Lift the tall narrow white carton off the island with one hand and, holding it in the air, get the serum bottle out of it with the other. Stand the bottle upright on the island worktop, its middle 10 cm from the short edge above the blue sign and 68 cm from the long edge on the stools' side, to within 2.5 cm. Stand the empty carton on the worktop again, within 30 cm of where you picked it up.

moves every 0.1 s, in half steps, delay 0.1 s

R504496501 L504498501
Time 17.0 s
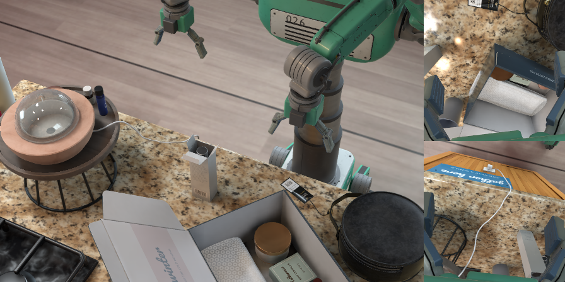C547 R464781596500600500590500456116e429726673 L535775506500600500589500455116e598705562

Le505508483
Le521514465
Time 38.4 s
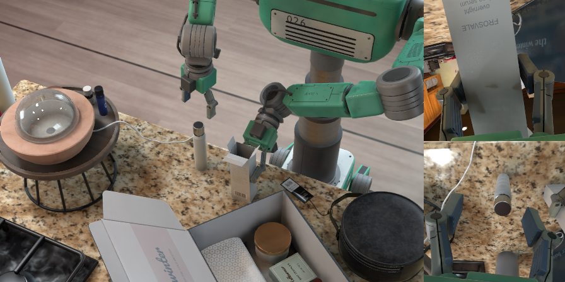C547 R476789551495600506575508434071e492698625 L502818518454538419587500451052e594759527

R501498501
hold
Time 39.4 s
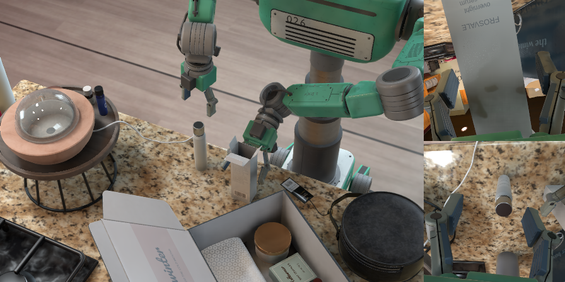C547 R476789552495600506575508434071e492698625 L502818518455538419587500451089e594759527

hold
hold
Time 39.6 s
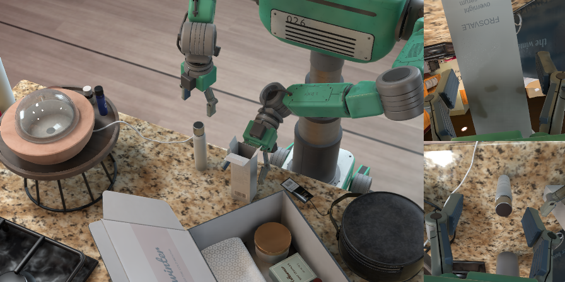C547 R476789552495600506575508434071e492698625 L502818518455538419587500451089e594759527

L508494509
L514490523
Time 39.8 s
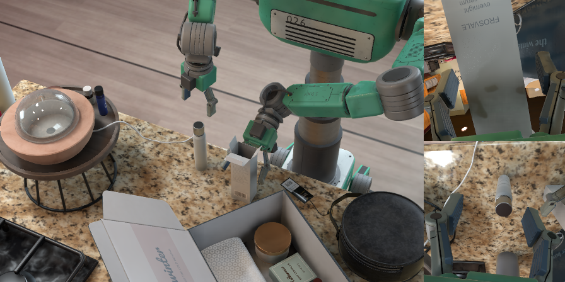C547 R476789552495600506575508434071e492698625 L502818518455538419587500451089e594759527

L525482544
L533476559
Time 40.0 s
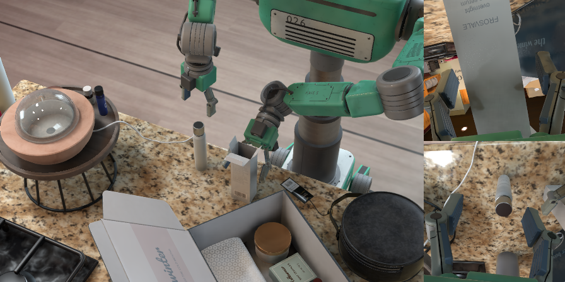C547 R476789552495600506575508434071e492698625 L503818520454538419587500451089e594758527

L538474566e490462515
L538476563e484454521
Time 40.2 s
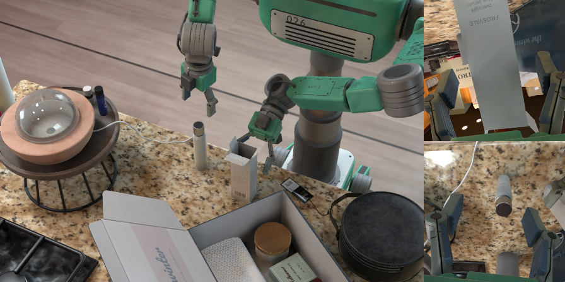C547 R476789552495600506575508434071e492698625 L507816526454538420587500451089e594756527

R501498501 L528482546e486462519
L519488530e490478515
